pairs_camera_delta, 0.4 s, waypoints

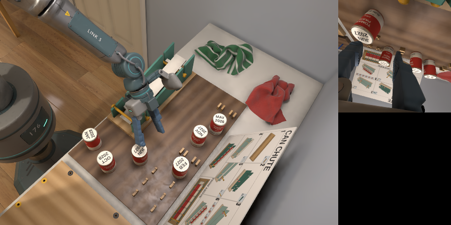R -35 61 848, 34 80 49, 68 -57 45, 72. Base. Camera 885, 5 -51 -86

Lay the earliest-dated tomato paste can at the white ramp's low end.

position x=+66 y=+55 z=-8 rotation rx=-3.9 ry=+8.1 rz=-5.1 | base forward=+0 left=+0 turn_left=+0.0
